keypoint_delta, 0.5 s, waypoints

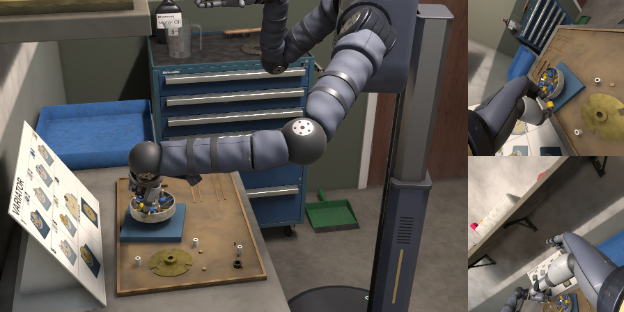R -36 350 1508, -32 11 -94, -94 -19 30, 96, tips 15 -12 123, 21 106 124, 4 106 125, -13 107 122, -28 104 102. L -204 747 1140, -26 97 3, -5 2 -100, 2, tips 15 -35 123, 16 -60 125, 7 -45 63, -10 -43 56, -22 -42 51. Camera 1769, 0 47 88, 100 0 0

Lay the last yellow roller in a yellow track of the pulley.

R500500500 L485490561557508510569507498t501492497i501509497m500500500r500501500l500500500
